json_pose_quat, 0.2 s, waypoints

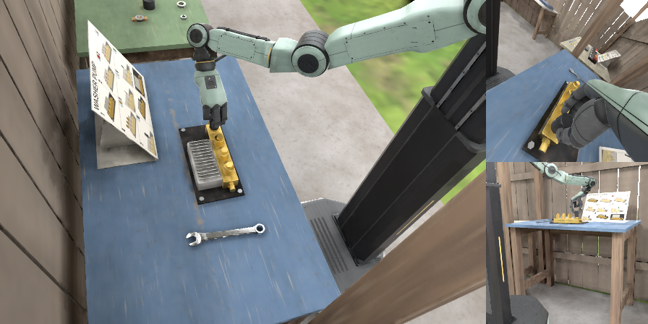R 561 -296 957, 0 0 -100, -2 100 0, 31, tips 19 31 149, 30 81 150, 8 80 150, -13 49 79. Base. Camera 806 489 1817, -26 -54 -80, -95 30 11
{"arm": {"position": [0.561, -0.296, 0.957], "rotation": [0.000, -0.009, 1.000, -0.001], "gripper": 0.031, "thumb": [0.019, 0.031, 0.149], "index": [0.030, 0.081, 0.150], "middle": [0.008, 0.080, 0.150], "ring": [-0.013, 0.049, 0.079]}, "base": [0.000, 0.000, 0.000]}

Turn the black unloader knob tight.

{"arm": {"position": [0.562, -0.296, 0.957], "rotation": [0.000, 0.013, 1.000, -0.001], "gripper": 0.029, "thumb": [0.019, 0.030, 0.149], "index": [0.030, 0.077, 0.150], "middle": [0.008, 0.079, 0.150]}}
